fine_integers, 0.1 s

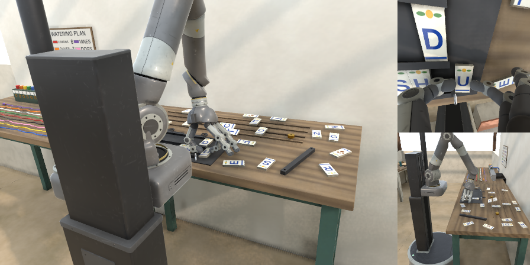R 383 -19 876, -21 -20 -96, 2 -98 20, 27, tips 0 -28 158, 30 109 168, 0 23 161, -30 110 168. Base. Camera -522 -505 1382, 80 46 -38, 47 -88 -6
38318,-1873,87642,29196,-29,-3084,2697,0,-2772,15769,3034,10886,16844,0,2255,16051,-3035,10968,16817,0,0,0

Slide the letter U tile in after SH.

38199,-1861,87636,29201,-92,-3093,1206,0,-2582,15678,3034,10866,16906,0,1939,15929,-3034,10958,16826,-1,0,-5
